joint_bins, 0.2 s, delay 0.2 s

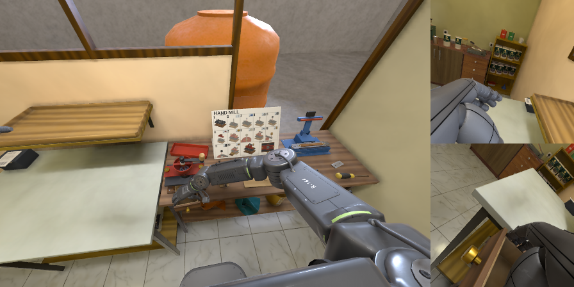R joints 64 11 -110 74 94 -27 -39, 428 83 54, 2 0 -100, -5 100 0, 81, tips 12 -20 99, 18 95 101, 4 94 104, -10 94 100, -24 87 86. L joints 13 142 -4 142 -111 78 6, 398 422 551, 79 25 -56, 30 -95 0, 81, tips 13 10 103, 18 -89 104, 3 -89 105, -11 -90 102, -24 -88 86. Torso joints 847. Base. Head -9 46. Camera 133 -10 739, 69 -11 -72, -15 -99 0

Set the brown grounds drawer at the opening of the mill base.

127 127 130 124 130 127 127 255 128 128 128 128 128 128 128 128 128 128 128 128 128 128 128 128 128 128 128 128 128 128 255 128 128 128 128 128 128 128 128 128 128 128 128 128 128 128 128 128 128 128 128 128
